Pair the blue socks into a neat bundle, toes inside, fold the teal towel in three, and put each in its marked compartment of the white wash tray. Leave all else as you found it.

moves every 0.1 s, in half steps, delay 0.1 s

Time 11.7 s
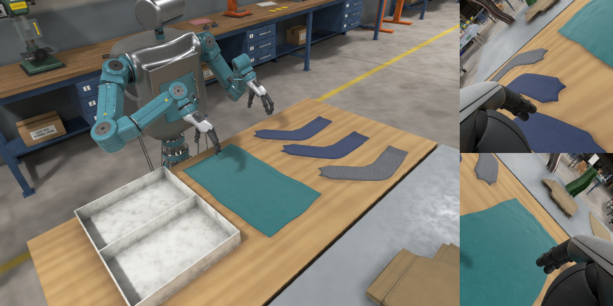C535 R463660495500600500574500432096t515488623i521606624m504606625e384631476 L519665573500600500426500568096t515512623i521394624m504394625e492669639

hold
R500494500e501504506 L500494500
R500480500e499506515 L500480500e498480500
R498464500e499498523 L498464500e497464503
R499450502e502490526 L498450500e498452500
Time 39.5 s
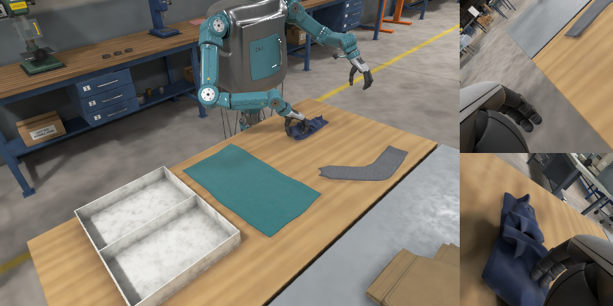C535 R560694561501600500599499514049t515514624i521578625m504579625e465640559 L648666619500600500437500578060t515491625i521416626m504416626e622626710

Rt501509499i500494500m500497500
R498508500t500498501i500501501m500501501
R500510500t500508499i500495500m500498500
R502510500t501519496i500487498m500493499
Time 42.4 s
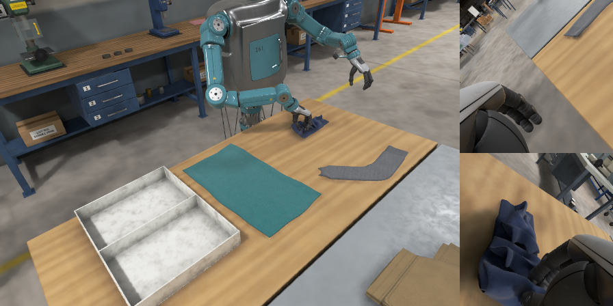C535 R567688563495600498598505521001t517543622i522559625m505560625e473639558 L648666619500600500437500578060t515491625i521416626m504416626e622626710

R536438528497482513500t504532482
R544448537497482511500
R554468543495482512500
R559488548495482514500m500486494
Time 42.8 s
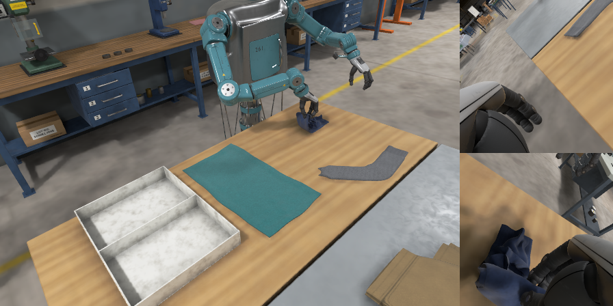C535 R575676570486599495593515534001t517543622i523559625m505559625e487635555 L648666619500600500437500578060t515491625i521416626m504416626e622626710

R556512546495482514500
R554530545495482512500
R550542544494480510500
R547544542494480510500i497474487
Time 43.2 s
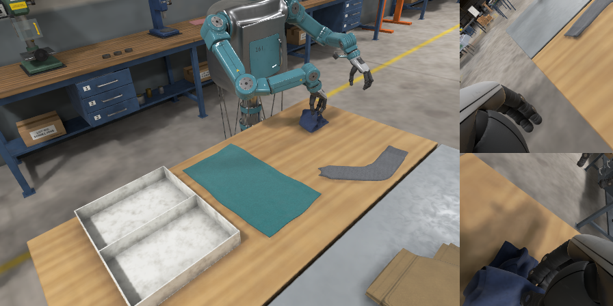C535 R586680579478597488586525545001t518542622i523559625m505559625e505632560 L648666619500600500437500578060t515491625i521416626m504416626e622626710

R542538537494482510500e567480537
R536526530494484510500e560472529
R523514517495490505500e537478516
hold
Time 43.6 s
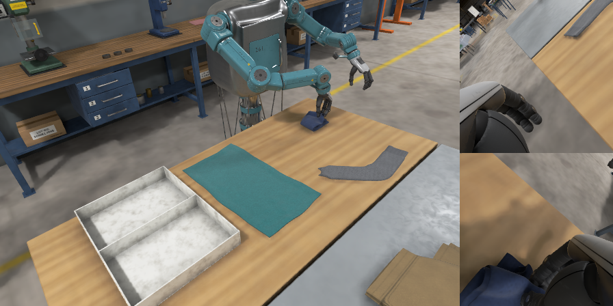C535 R594687586472594481577533555001t517542622i520559625m505558625e519628568 L648666619500600500437500578060t515491625i521416626m504416626e622626710

hold
hold
hold
Rt503531483i499475489
Rt501519491i500484493m499493496e503492495
